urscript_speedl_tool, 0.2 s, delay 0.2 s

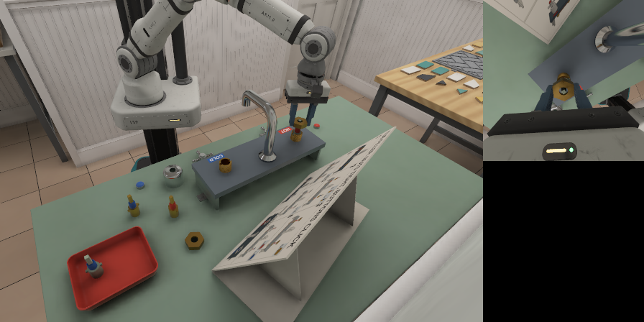R 198 452 668, 0 100 -1, -100 0 -7, 39. Camera 1414, 3 68 73, 100 -5 0

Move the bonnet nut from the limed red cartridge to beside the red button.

speedl(in_tool([-0.039, -0.018, -0.038, -0.01, -0.03, 0.78]), a=5)
rq_move(171)
